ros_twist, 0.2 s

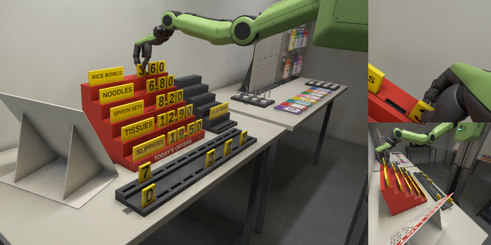R 780 -118 287, 11 7 -99, 99 -2 11, 3, tips 15 37 124, 24 56 125, 6 55 126, -10 44 55. Base. Camera -17 798 526, 50 -79 -36, -83 -55 7

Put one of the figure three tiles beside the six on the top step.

twist: {linear: {x: 0.000, y: -0.001, z: 0.002}, angular: {x: 0.00, y: 0.00, z: 0.00}}
gripper: {position: 0.001}
thumb: {thumb_x: 0.000, thumb_y: -0.060, thumb_z: 0.020}
index: {index_x: 0.005, index_y: 0.030, index_z: 0.010}
middle: {middle_x: 0.001, middle_y: 0.035, middle_z: 0.015}
ring: {ring_x: 0.000, ring_y: 0.000, ring_z: 0.000}
cmd_vel: {linear: {x: 0.000, y: 0.000}, angular: {z: 0.00}}
